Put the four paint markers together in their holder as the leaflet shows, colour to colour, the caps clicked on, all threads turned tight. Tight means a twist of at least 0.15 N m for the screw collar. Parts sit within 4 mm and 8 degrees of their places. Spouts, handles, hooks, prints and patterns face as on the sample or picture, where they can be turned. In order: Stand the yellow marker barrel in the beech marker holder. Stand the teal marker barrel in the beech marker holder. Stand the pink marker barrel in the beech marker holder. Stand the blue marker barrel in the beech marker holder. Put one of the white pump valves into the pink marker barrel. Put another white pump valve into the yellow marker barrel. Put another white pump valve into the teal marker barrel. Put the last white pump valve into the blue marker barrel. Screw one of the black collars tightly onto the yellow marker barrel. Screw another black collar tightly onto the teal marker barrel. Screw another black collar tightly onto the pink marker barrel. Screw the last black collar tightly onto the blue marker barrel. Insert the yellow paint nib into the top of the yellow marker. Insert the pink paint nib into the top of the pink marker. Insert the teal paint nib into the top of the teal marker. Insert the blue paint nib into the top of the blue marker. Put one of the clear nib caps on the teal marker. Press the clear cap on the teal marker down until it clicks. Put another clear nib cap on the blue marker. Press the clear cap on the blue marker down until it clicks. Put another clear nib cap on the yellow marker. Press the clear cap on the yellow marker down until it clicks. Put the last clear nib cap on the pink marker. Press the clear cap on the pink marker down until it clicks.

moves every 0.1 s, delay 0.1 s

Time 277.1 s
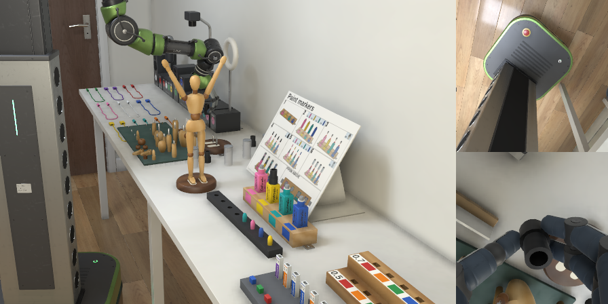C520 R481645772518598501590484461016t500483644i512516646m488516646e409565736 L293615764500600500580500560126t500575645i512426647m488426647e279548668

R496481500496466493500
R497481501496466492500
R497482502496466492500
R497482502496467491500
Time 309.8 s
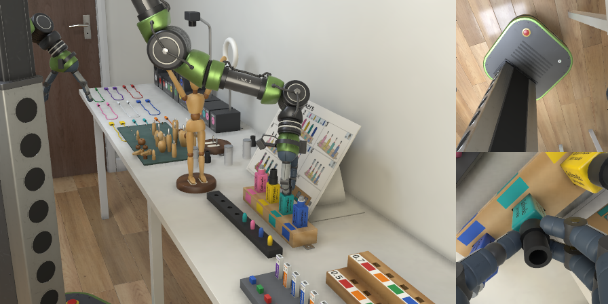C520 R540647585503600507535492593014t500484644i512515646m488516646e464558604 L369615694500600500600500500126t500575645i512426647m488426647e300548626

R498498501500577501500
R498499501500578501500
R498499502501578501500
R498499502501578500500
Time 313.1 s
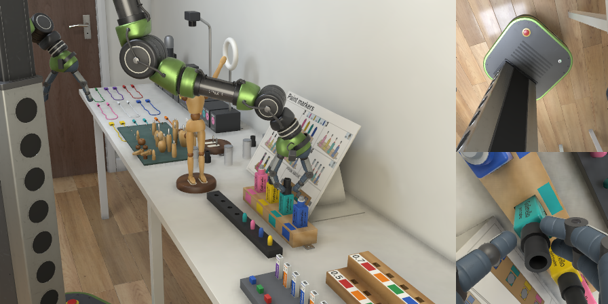C520 R541647585493600501400493506032t500475645i512522646m488526647e446564603 L369615694500600500600500500126t500575645i512426647m488426647e300548626

Rt500497501i500505501
hold
hold
R499492500i500498500m500499500
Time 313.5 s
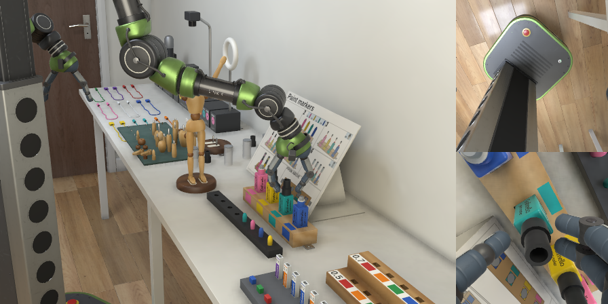C520 R541647585493600501400493506038t500472646i512528647m488527647e446564603 L369615694500600500600500500126t500575645i512426647m488426647e300548626

R499483500t500501500
R500470501500500501500
R503460503500498502500
R510450508501495506500
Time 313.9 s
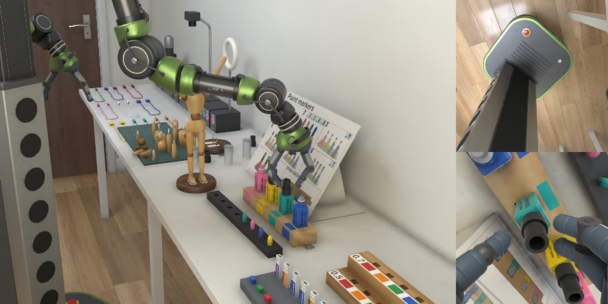C520 R541641585493600501400493506036t500473646i512526646m488526647e445565603 L369615694500600500600500500126t500575645i512426647m488426647e300548626

R517444513503492509500
R524441519504489512500
R527441522505488514500
R529442524505488515500
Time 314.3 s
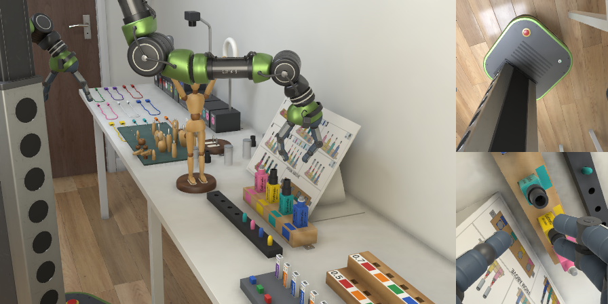C520 R546624590483599503401483497036t500473646i512526646m488526647e452563603 L368615694500600500600500500126t500575645i512426647m488426647e300548626

R529444524504488515500
R526450523504489514500
R522456520504491512500
R516466515503493509500
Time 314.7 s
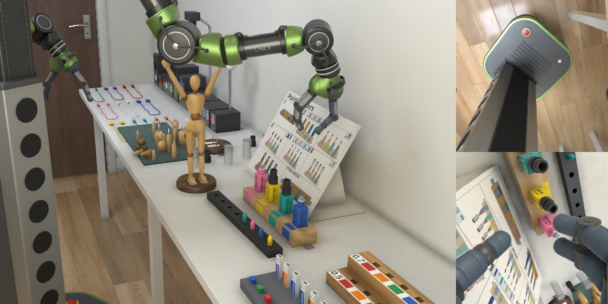C520 R556607597467594504407468483036t500473646i512526646m488526647e470555602 L369615694500600500600500500126t500575645i512426647m488426647e300548626

R511475511502495506500
R506485507501497504500
R502492503
hold
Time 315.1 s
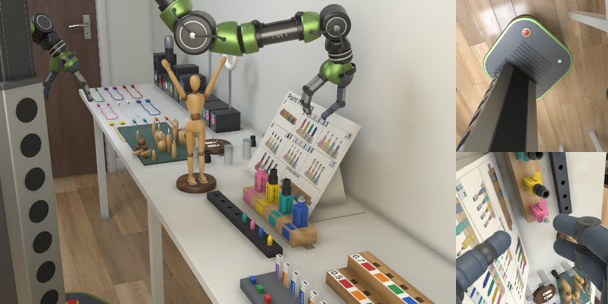C520 R559599601460592504410462477036t500473646i512526646m488526647e480549603 L369615694500600500600500500126t500575645i512426647m488426647e300548626

hold
hold
B504504504
B512512510
B521523517
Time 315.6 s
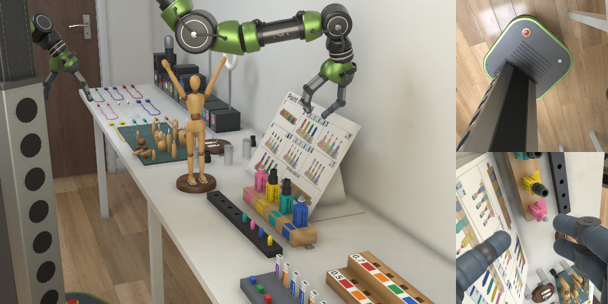C520 R560599602459591504411461477036t500473646i512526646m488526647e481548603 L368615694500600500600500500126t500575645i512426647m488426647e300548626

B529532523
B535539529
B541544534
B544548537
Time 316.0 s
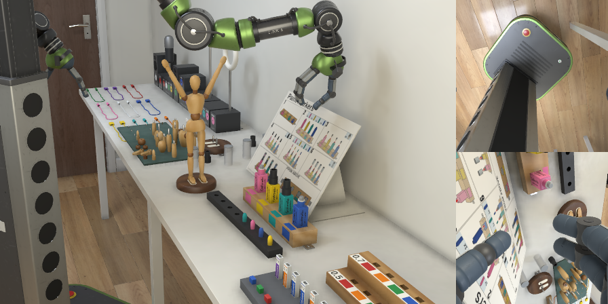C520 R557598629459591502412462471036t500473646i512526646m488526647e477549626 L360615710500600500600500506126t500575645i512426647m488426647e297548637

B545550538
B544550538
B542547537
B539543534
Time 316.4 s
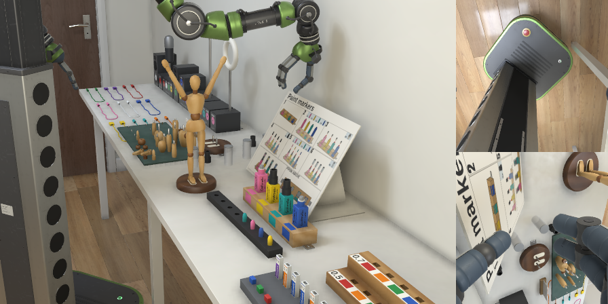C520 R548599678459591497416461462036t500473646i512526646m488526647e470548665 L344615736500600500599501517126t500575645i512426647m488426647e289548656

B534538529
B527531523
B520521517
B511511510
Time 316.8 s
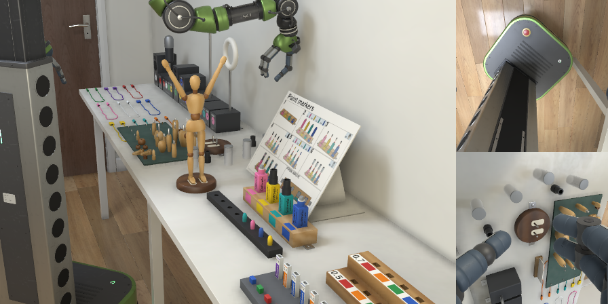C520 R537598714460591493420461455036t500473646i512526646m488526647e461548695 L329615755500600499597500525126t500575645i512426647m488426647e280548670

hold
hold
hold
hold
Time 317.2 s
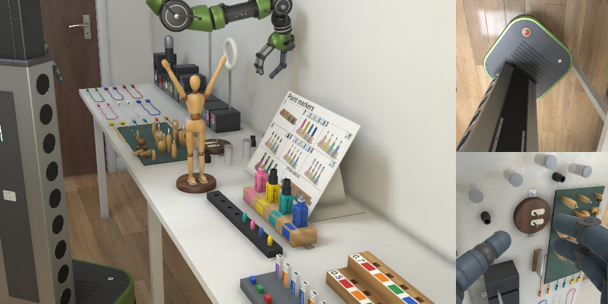C520 R535598720460591493420461453036t500473646i512526646m488526647e459548700 L326615757500600500596500527126t500575645i512426647m488426647e279548672

hold
hold
hold
hold
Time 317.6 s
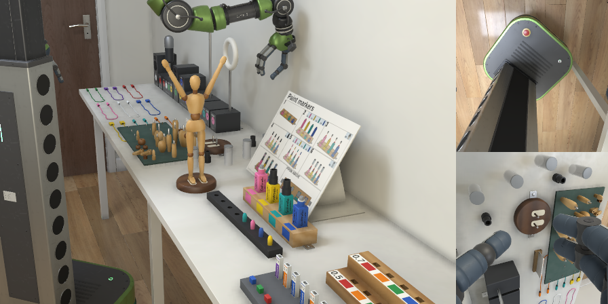C520 R535598721460591492420461453036t500473646i512526646m488526647e459548700 L326615758500600500596500527126t500575645i512426647m488426647e279548673

hold
hold
hold
hold
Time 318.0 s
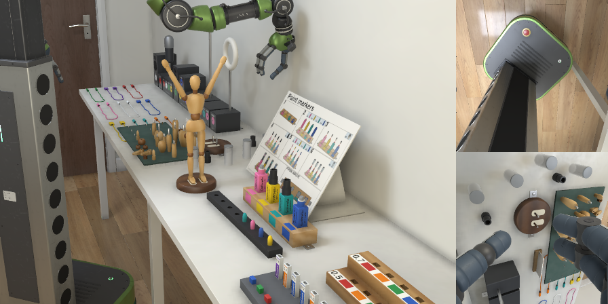C520 R536599720460591493420461453036t500473646i512526646m488526647e459548700 L326615758500600500596500527126t500575645i512426647m488426647e279548673

hold
R498501500 L498502500
R499507500e501507500 L499507500e499508500
R499516499e501516500 L499516499e499517501
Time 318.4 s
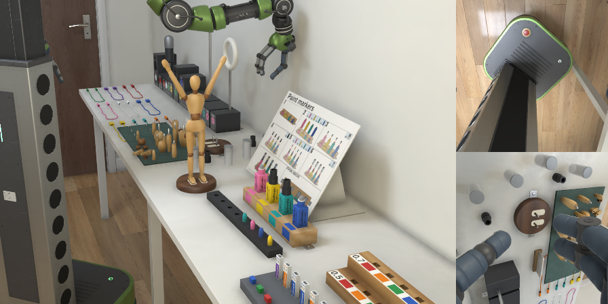C520 R535599720460591493420461453036t500473646i512526646m488526647e459548700 L326615758500600500596500527126t500575645i512426647m488426647e279548673

R499525499e501524500 L499526499e499525501
R499531499e500528500 L499532500e499528501
R499532500e500528500 L499533500e500528501
R499530500e500528500 L499531500e500528501
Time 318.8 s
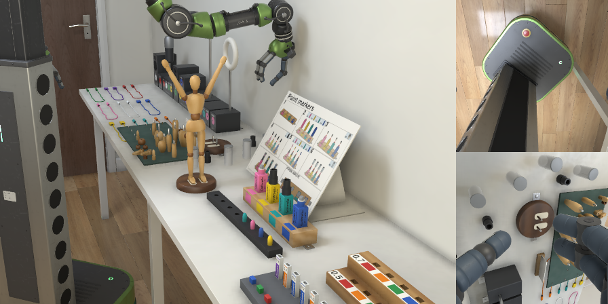C520 R536606720460591493420461453036t500473646i512526646m488526647e459554700 L326622757500600500596501527126t500575645i512426647m488426647e279554673

R498526500e500528500 L499527499e499528500
R498520499e501528500 L499521499e499528499
R499512499 L499513499
hold
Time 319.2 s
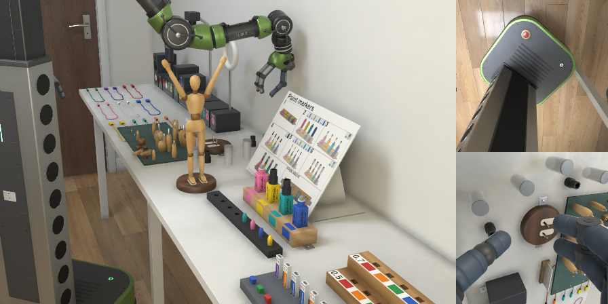C520 R535615720460591493420461453036t500473646i512526646m488526647e459563700 L327631758500600500596500527126t500575645i512426647m488426647e279563673

hold
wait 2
R498499500
hold
R497502502500500499500
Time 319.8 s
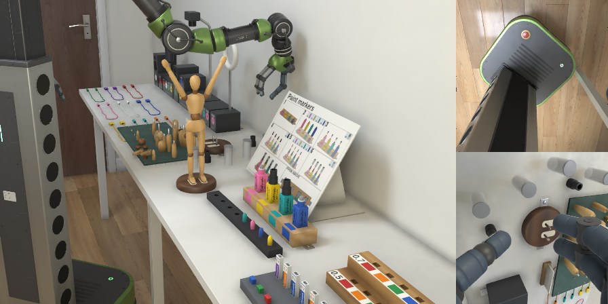C520 R536617720460591493420461453036t500473646i512526646m488526647e459566700 L327633757500600500596500527126t500575645i512426647m488426647e279566673

R496506506501499497500
R493514514501498495500
R490522521502496492500 L498500500
R488531529503495490500
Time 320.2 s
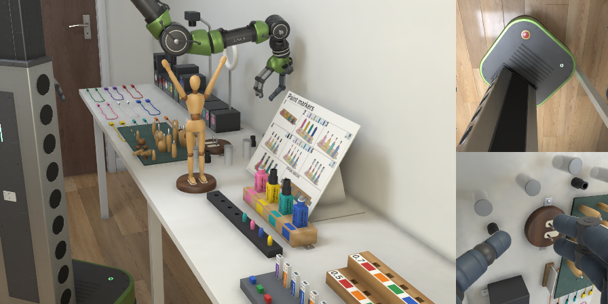C520 R535619723463593493420464452036t500473646i512526646m488526647e457567701 L327633757500600500596500527126t500575645i512426647m488426647e279566673

R486538535503494488500
R486543540503493487500
R485546542503492487500
R486548541503492487500
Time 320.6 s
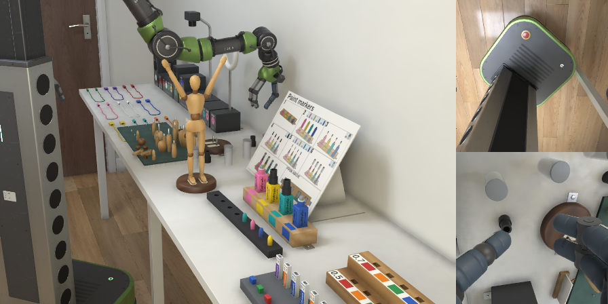C520 R531634736477597493420478445036t500473646i512526646m488526647e447573704 L326633758500600500596500527126t500575645i512426647m488426647e279566673

R487550539503493487500
R489549533503494488500
R491546525503495490500
R494538516502496493500
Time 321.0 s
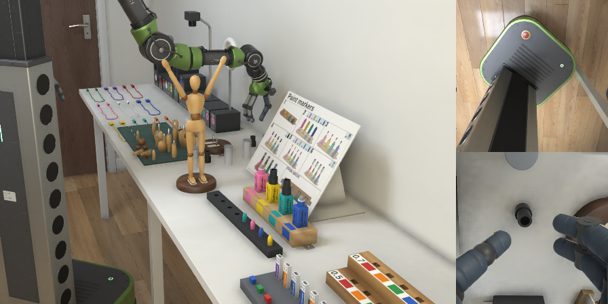C520 R528648747489599494422488439036t500473646i512526646m488526647e442575706 L326633758500600500596500527126t500575645i512426647m488426647e279566673

R497529507
R498519502
R499510500
hold
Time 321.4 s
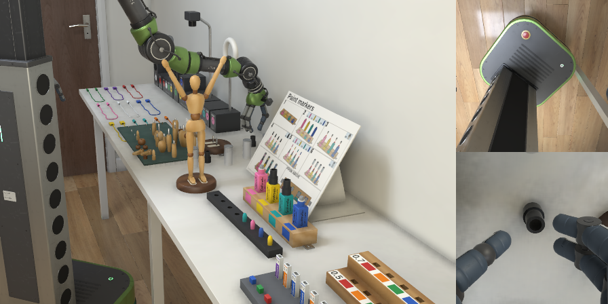C520 R527658750494600495423492437036t500473646i512526646m488526647e442575707 L326633758500600500596500527126t500575645i512426647m488426647e279566673

hold
hold
R498500499500500499500
hold
R497502498
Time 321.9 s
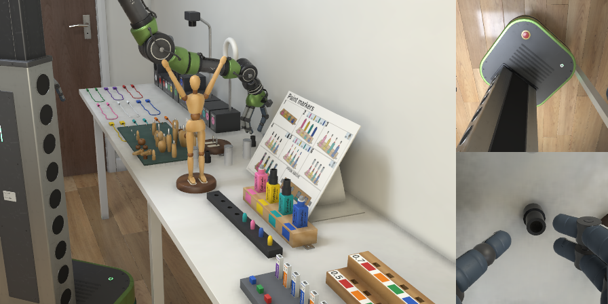C520 R527658750494600495423493437036t500473646i512526646m488526647e442575707 L326633758500600500596500527126t500575645i512426647m488426647e279566673

R497503498501500499500
R497505498
R498507499
R499509499
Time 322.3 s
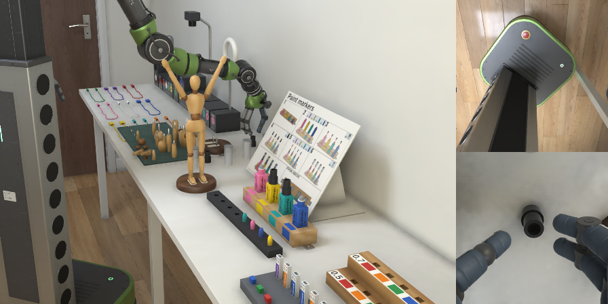C520 R527660749495600496423494437036t500473646i512526646m488526647e441575707 L326633758500600500596500527126t500575645i512426647m488426647e279566673

R499512499
R499515499
R499517500
R499517500
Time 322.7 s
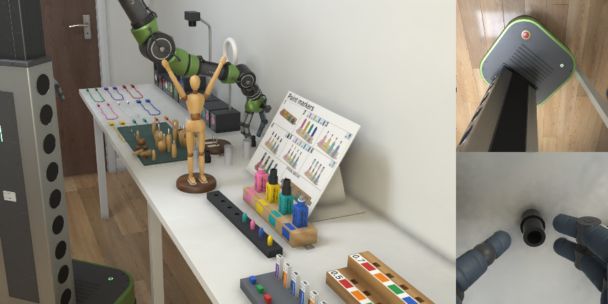C520 R527664749495600496423494437036t500473646i512526646m488526647e442575707 L326633758500600500596500527126t500575645i512426647m488426647e279566673

R499515500
R499512500
R500508500
R499505499
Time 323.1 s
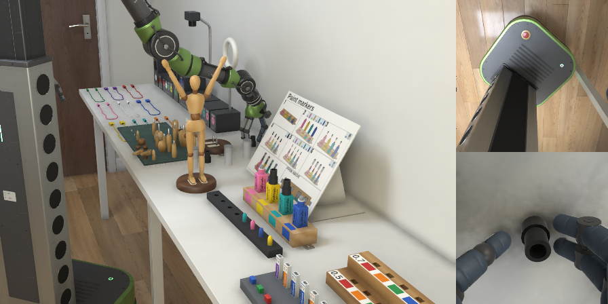C520 R527669749495600496423494437036t500473646i512526646m488526647e445573709 L326633758500600500596500527126t500575645i512426647m488426647e279566673

hold
hold
hold
Rt500505500i500496500m500495500
Rt500512500i500488500m500488500
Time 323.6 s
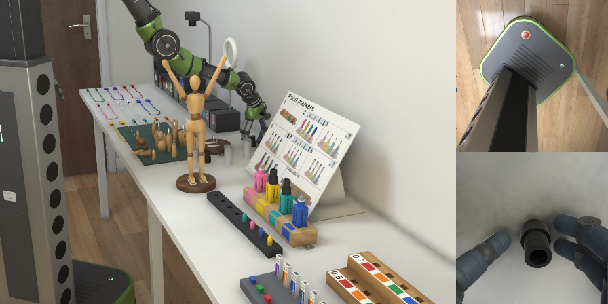C520 R527670749495600496423494437034t500474646i512525646m488525647e446572709 L326633758500600500596500527126t500575645i512426647m488426647e279566673

Rt500504499i500497500m500496499
Rt500502500i500498500m500497500
Rt500501500i500499500m500498500
Rt500508498i500494498m500493498
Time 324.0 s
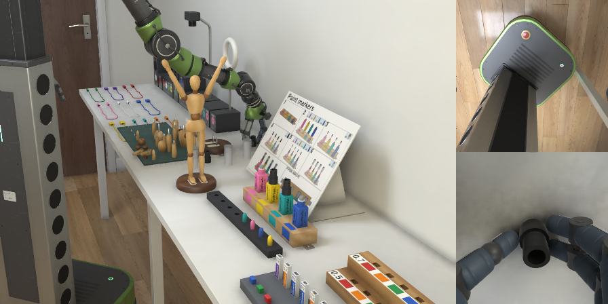C520 R527670749495600496423494437023t500480645i512520647m488519647e446572709 L326633758500600500596500527126t500575645i512426647m488426647e279566673

Rt500503500i500497500m500496500
Rt500502499i500499500m500497499
Rt500506498i500496499m500494498
Rt500512495i500492497m500490496
